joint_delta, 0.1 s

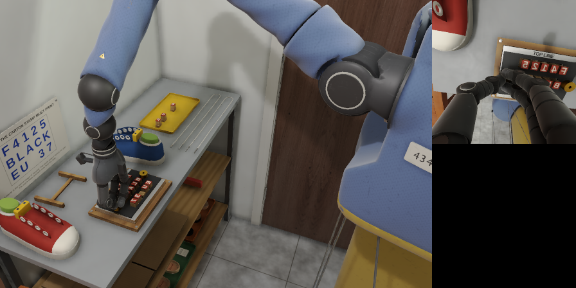R joints -2 120 -37 120 -43 8 -87, 416 -712 887, 0 0 -100, -94 -35 0, 0, tips 0 -8 176, 15 4 177, -15 4 177. Torso joints 687. Base. Camera 856 -39 1670, -64 -47 -60, -61 80 2

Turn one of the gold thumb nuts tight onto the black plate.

R526476496494468492753500t500501499i500502501m500500501 B500500500
